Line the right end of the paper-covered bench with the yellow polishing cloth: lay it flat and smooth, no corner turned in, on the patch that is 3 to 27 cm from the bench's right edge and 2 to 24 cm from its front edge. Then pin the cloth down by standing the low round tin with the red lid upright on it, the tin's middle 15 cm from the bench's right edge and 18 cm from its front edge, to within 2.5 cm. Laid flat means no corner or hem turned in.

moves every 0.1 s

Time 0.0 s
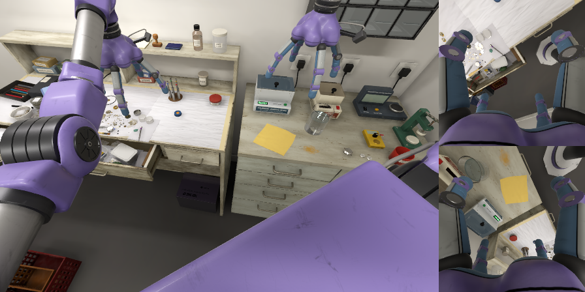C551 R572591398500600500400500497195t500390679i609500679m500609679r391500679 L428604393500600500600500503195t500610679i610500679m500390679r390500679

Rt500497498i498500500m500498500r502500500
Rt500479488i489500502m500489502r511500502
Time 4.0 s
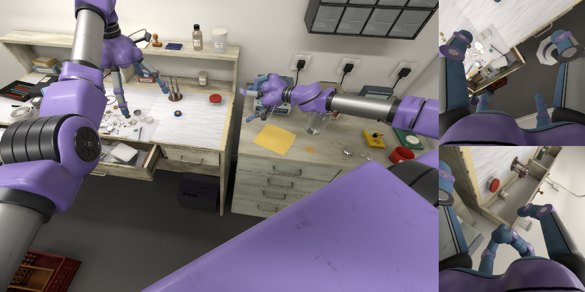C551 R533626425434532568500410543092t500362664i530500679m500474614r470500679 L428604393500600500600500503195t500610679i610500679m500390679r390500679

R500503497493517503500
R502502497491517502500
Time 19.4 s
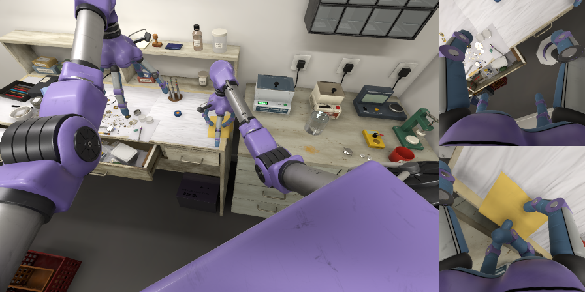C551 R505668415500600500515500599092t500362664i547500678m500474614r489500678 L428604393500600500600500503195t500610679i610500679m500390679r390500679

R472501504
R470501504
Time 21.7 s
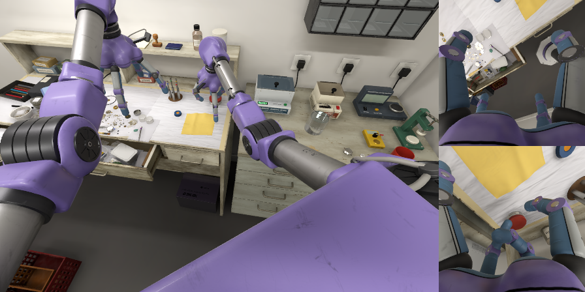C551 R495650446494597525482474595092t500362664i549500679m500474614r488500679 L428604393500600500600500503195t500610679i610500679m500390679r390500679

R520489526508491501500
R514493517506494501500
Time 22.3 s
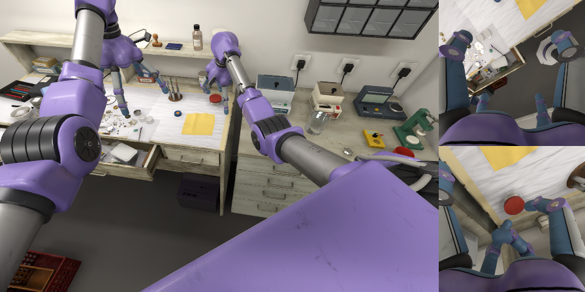C551 R502646455491594532473466590092t500362664i549500679m500474614r488500679 L428604393500600500600500503195t500610679i610500679m500390679r390500679

Rt500511508i510500500m500501512r488500501
R500500500t500529515m500506518
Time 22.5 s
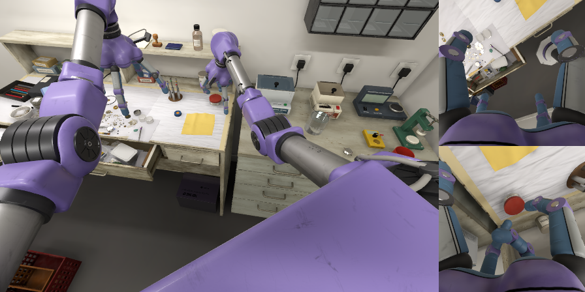C551 R502646455491594532473466590090t500365666i551500679m500474616r486500679 L428604393500600500600500503195t500610679i610500679m500390679r390500679

Rt500538516m500510521r488500500
Rt500550515m500512521r488500500
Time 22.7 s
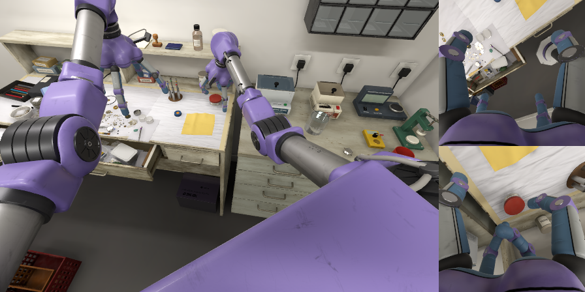C551 R502646455491594532473466590070t500390678i558500679m500479630r477500679 L428604393500600500600500503195t500610679i610500679m500390679r390500679

Rt500543509m500514520r488500499
Rt500550500m500515519r489500499
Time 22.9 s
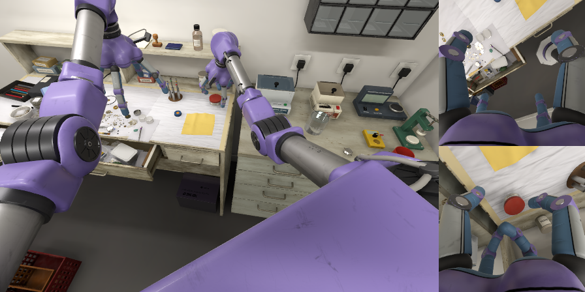C551 R502646455491594533473466590046t500421686i559500679m500487643r470500679 L428604393500600500600500503195t500610679i610500679m500390679r390500679

Rt500555488m500517518r487500499
Rt500553481m500519517r485500500
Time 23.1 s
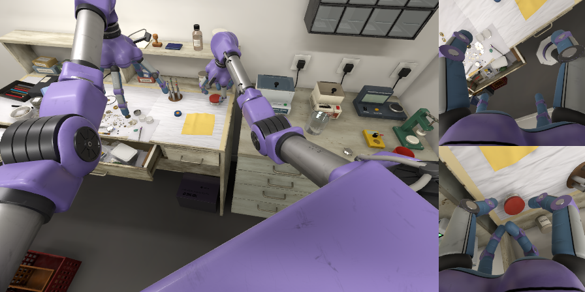C551 R502646455491594532473466590022t500455683i559500679m500497655r464500678 L428604393500600500600500503195t500610679i610500679m500390679r390500679

Rt500542479m500520515r483500501
Rt500533480m500522514r482500501
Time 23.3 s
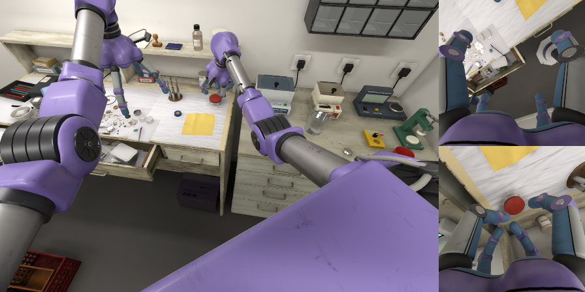C551 R502646455491594532473466590002t500487669i559500679m500509665r454500678 L428604393500600500600500503195t500610679i610500679m500390679r390500679

Rt500527481m500522511r487500500
Rt500524481m500521508r492500500
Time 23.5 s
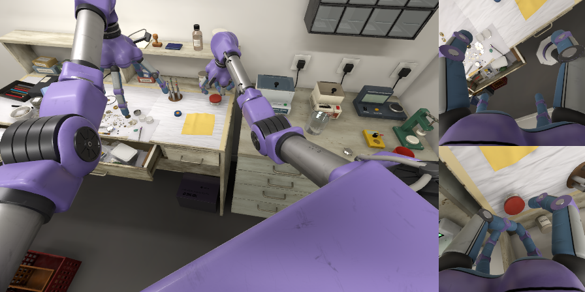C551 R502646455491594532473466590000t500506656i559500679m500522673r444500679 L428604393500600500600500503195t500610679i610500679m500390679r390500679

R500502500t500522480m500520506
R498509503t500520472m500519504
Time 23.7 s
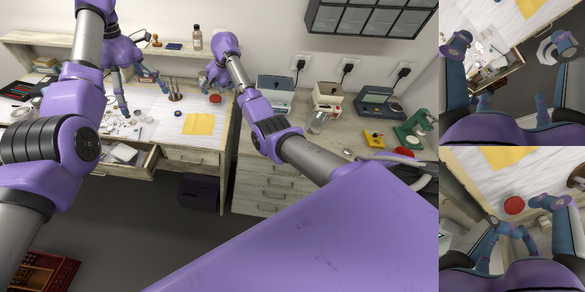C551 R502646455491594533473466590000t500521644i559500679m500535677r441500678 L428604393500600500600500503195t500610679i610500679m500390679r390500679

R496519506t500513478m500519502
R493528510m500518501
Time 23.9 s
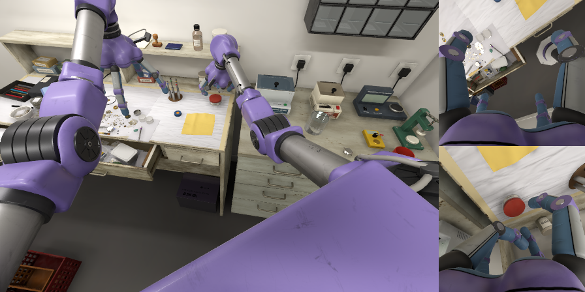C551 R501650456491594532473466590000t500532626i559500679m500546679r441500678 L428604393500600500600500503195t500610679i610500679m500390679r390500679

R493532512501499500500t500502496m500519500
R494529510m500518500
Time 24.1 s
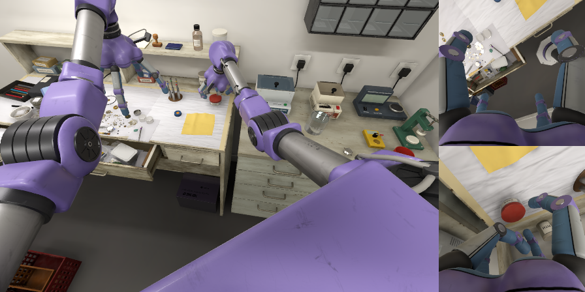C551 R499657459490594532472466590004t500534622i559500679m500557679r441500678 L428604393500600500600500503195t500610679i610500679m500390679r390500679

R496522507
R497516506
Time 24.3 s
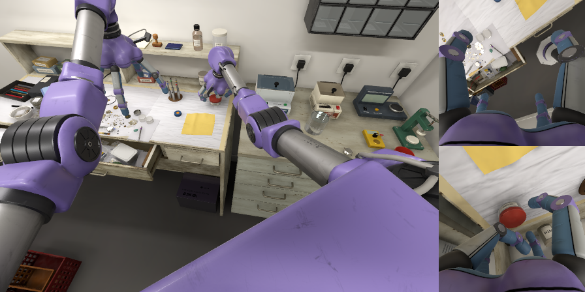C551 R498662460490594532472466590013t500534622i559500679m500567679r441500678 L428604393500600500600500503195t500610679i610500679m500390679r390500679

R498513505
R499508503
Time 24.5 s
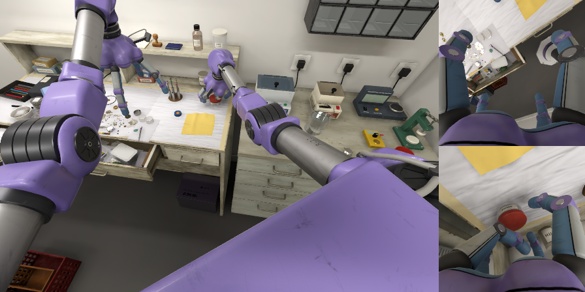C551 R498665461490594533472466590015t500535622i559500679m500569679r441500678 L428604393500600500600500503195t500610679i610500679m500390679r390500679

R500503501
hold
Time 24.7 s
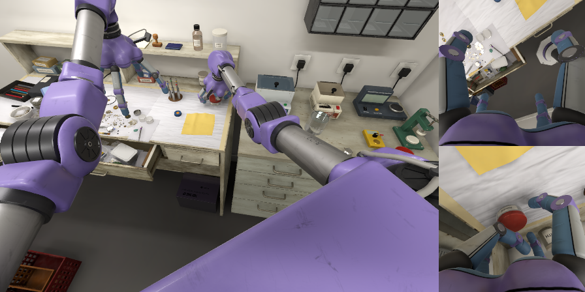C551 R498666462490594533472466590015t500535622i559500679m500569679r441500678 L428604393500600500600500503195t500610679i610500679m500390679r390500679

hold
Ri486500500r514500500
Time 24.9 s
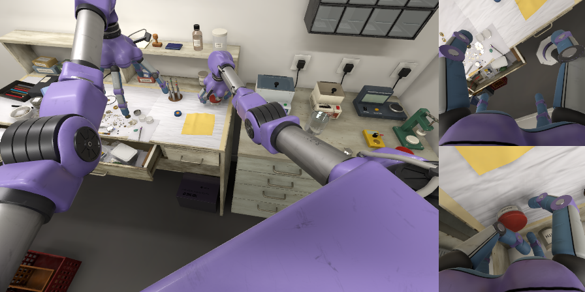C551 R498666462490594533472466590015t500535622i559500679m500569679r441500678 L428604393500600500600500503195t500610679i610500679m500390679r390500679

Ri485500501r514500502
Ri485500501r515500501
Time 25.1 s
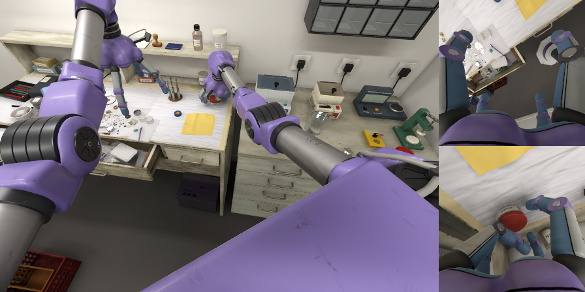C551 R498666462490594533472466590015t500535622i553500679m500569679r447500679 L428604393500600500600500503195t500610679i610500679m500390679r390500679

Ri487500500r513500500
hold
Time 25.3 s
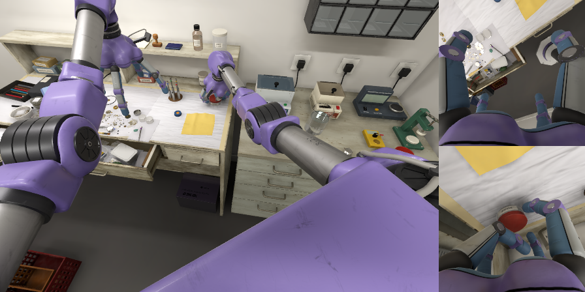C551 R498666462490594533472466590015t500535622i543500680m500569679r457500680 L428604393500600500600500503195t500610679i610500679m500390679r390500679

Ri494500499
Ri491500498r509501498
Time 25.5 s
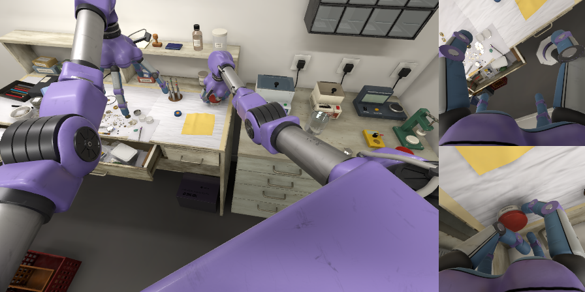C551 R498666462490594533472466590015t500534622i541500680m500569679r458500680 L428604393500600500600500503195t500610679i610500679m500390679r390500679

Ri487500496r513501496
Ri484500494r517501494
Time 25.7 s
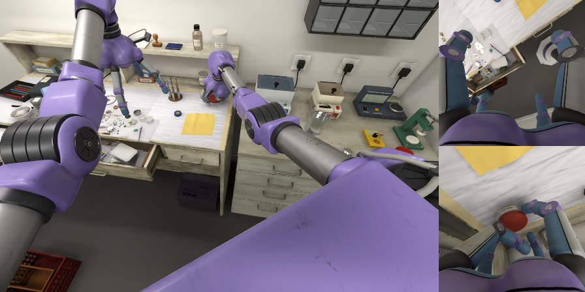C551 R498666462490594533472466590015t500535622i541500680m500569679r459501680 L428604393500600500600500503195t500610679i610500679m500390679r390500679

Ri481500493r520500492
Ri479500491r521499491
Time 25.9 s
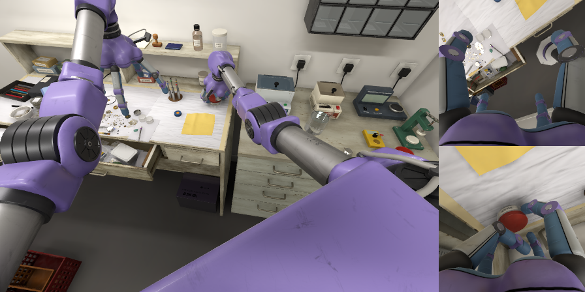C551 R498666462490594533472466590015t500535622i540500680m500569679r459501680 L428604393500600500600500503195t500610679i610500679m500390679r390500679

Ri478501490r523498490
R499498499
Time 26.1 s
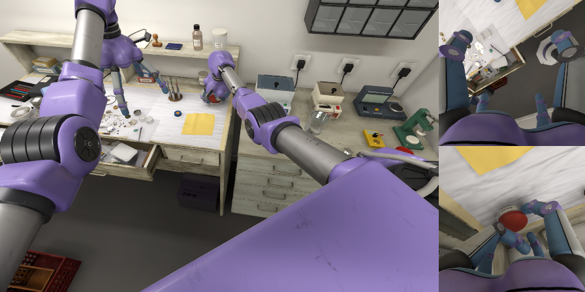C551 R498666461490594533472466590015t500534622i540500679m500569679r460500680 L428604393500600500600500503195t500610679i610500679m500390679r390500679

R497490495
R494482489
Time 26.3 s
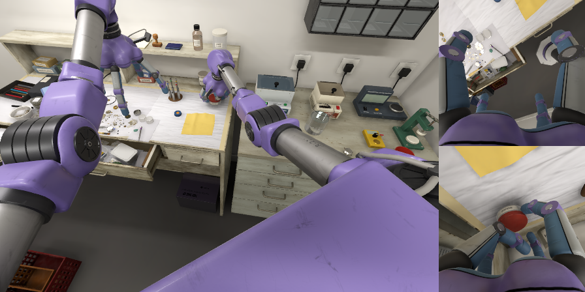C551 R497663460490594533472465590015t500535622i540500679m500569679r460500680 L428604393500600500600500503195t500610679i610500679m500390679r390500679

R488482478
R482489468
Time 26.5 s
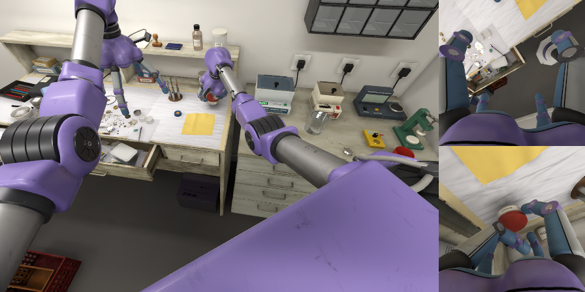C551 R494660454490594533472465590015t500535622i540500679m500569679r460500680 L428604393500600500600500503195t500610679i610500679m500390679r390500679

R479495462
R478498460
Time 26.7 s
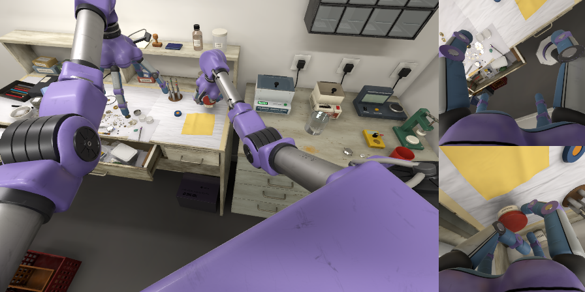C551 R489658446490594534472465589015t500535622i540500679m500569679r460500680 L428604393500600500600500503195t500610679i610500679m500390679r390500679

R477501459
R477502461
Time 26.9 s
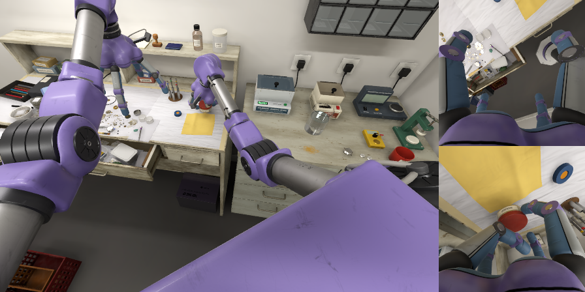C551 R484659437490594534472465589015t500534622i540500679m500569679r460500680 L428604393500600500600500503195t500610679i610500679m500390679r390500679

R482504468
R487506476
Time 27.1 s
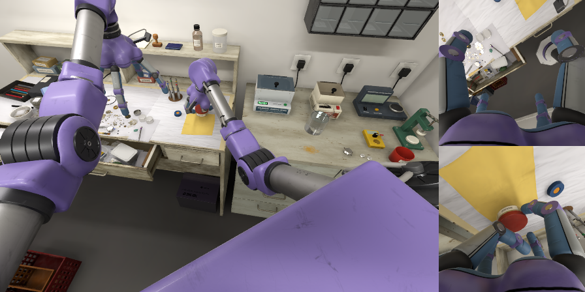C551 R481660431490594534472465589015t500535622i540500679m500569679r460500680 L428604393500600500600500503195t500610679i610500679m500390679r390500679

R492510486
R495512492
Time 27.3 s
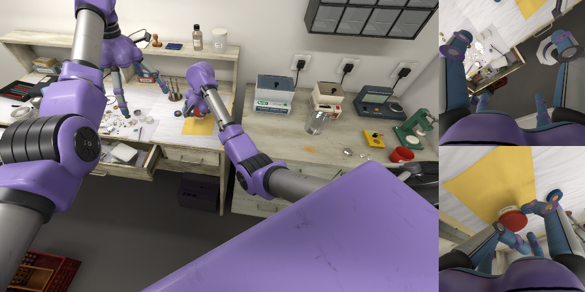C551 R480662429490594533472465590015t500535622i540500679m500569679r460500680 L428604393500600500600500503195t500610679i610500679m500390679r390500679

R498513497
R499512499
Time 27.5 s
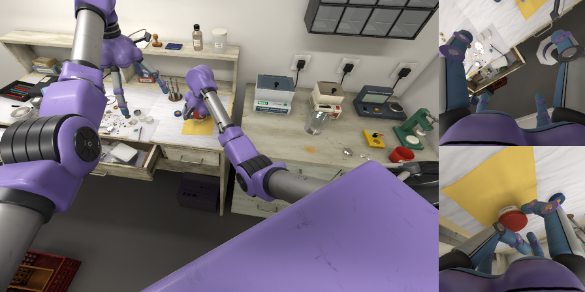C551 R479665428490594533472466590015t500534622i540500679m500569679r460500680 L428604393500600500600500503195t500610679i610500679m500390679r390500679

R500507499
R500503499
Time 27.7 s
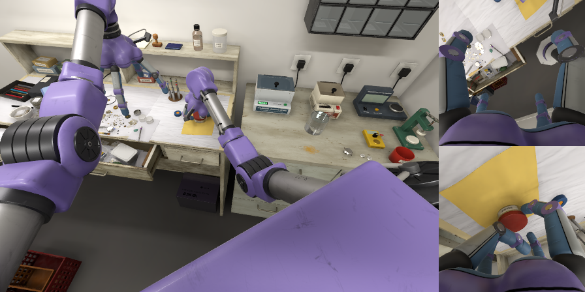C551 R479666428490594533472466590015t500535622i540500679m500569679r460500680 L428604393500600500600500503195t500610679i610500679m500390679r390500679

hold
hold
Ri514500500r485500500
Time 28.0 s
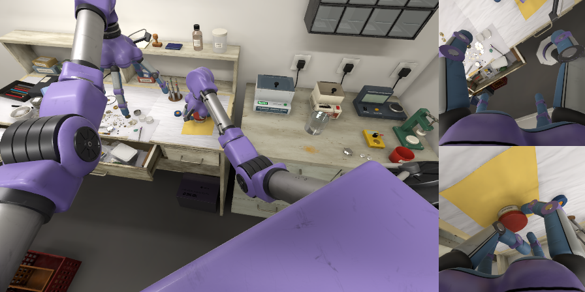C551 R479666428490594533472466590015t500535622i540500679m500569679r460500680 L428604393500600500600500503195t500610679i610500679m500390679r390500679

R500500500i515500500
Ri515500499r485500499
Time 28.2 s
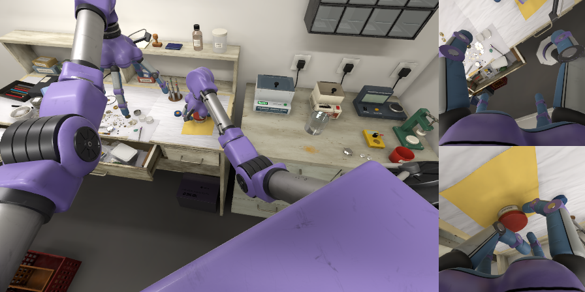C551 R479666428490594533472466590015t500534622i548500679m500569679r452500680 L428604393500600500600500503195t500610679i610500679m500390679r390500679

Ri512500500r489500500
Ri503500500r497500500
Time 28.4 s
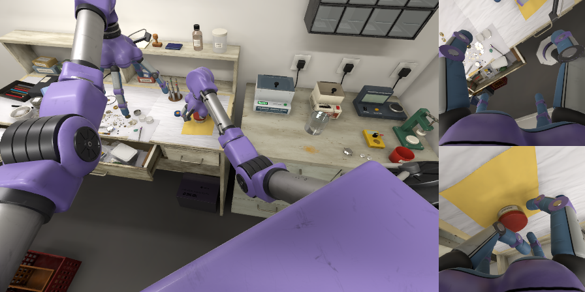C551 R479666428490594533472466590015t500535622i555500679m500569679r444500679 L428604393500600500600500503195t500610679i610500679m500390679r390500679

Rr501500500
Ri498500500
Ri498500500
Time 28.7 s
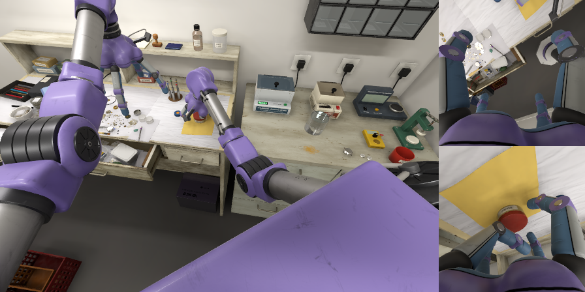C551 R479666428490594533472466590015t500535622i556500679m500569679r444500679 L428604393500600500600500503195t500610679i610500679m500390679r390500679

hold
hold
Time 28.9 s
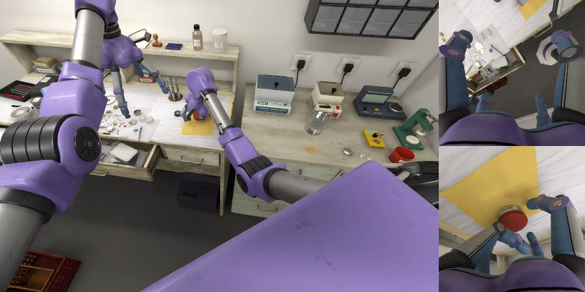C551 R479666428490594533472466590015t500534622i555500679m500569679r445500679 L428604393500600500600500503195t500610679i610500679m500390679r390500679

hold
R501492497
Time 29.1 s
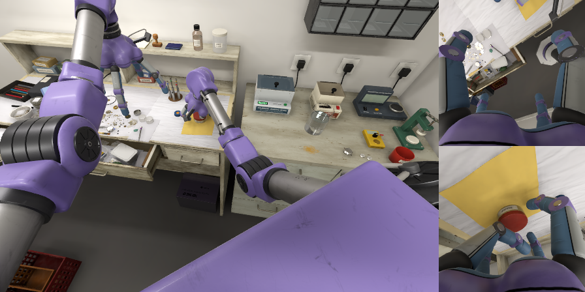C551 R479666428490594533472466590015t500535622i555500679m500569679r445500679 L428604393500600500600500503195t500610679i610500679m500390679r390500679

R501483494
R502472492
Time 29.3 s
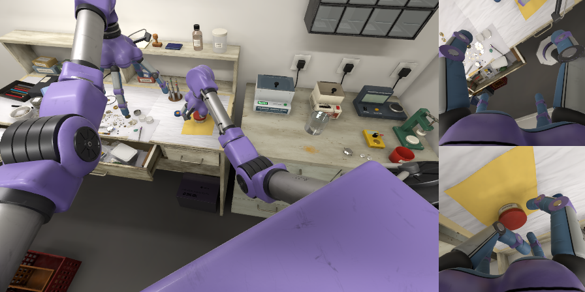C551 R479662427490594533472465590015t500535622i555500679m500569679r445500679 L428604393500600500600500503195t500610679i610500679m500390679r390500679

R503465490
R503459490
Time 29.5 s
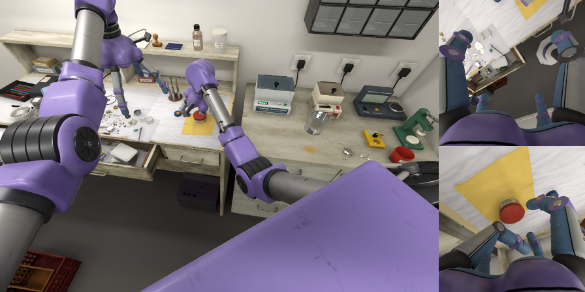C551 R480655424490594533472465590015t500535622i555500679m500569679r445500679 L428604393500600500600500503195t500610679i610500679m500390679r390500679

R502457491
R502458493
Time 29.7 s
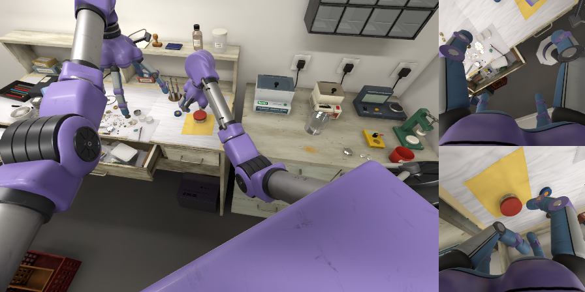C551 R481646422490594534472465589015t500534622i555500679m500569679r445500679 L428604393500600500600500503195t500610679i610500679m500390679r390500679

R502463495
R501471497
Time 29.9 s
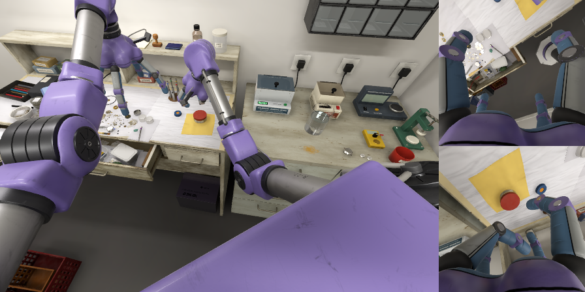C551 R481637421490594534472465589015t500535622i555500679m500569679r445500679 L428604393500600500600500503195t500610679i610500679m500390679r390500679

R500481498
R500490499
